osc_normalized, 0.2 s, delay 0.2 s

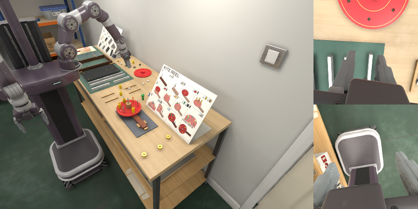R 334 -104 100, 0 0 -100, 0 -100 0, 94. L 18 617 107, 3 21 -98, 99 -11 1, 34. Base. Camera 1203 45 755, -62 46 -64, 59 81 0

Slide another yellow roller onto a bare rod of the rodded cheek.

[0.000, 0.000, 0.000, 0.000, 0.000, 0.000, -1.00, -0.282, 0.205, -0.027, 0.036, -0.009, 0.173, 0.28, 0.000, 0.000, 0.000]
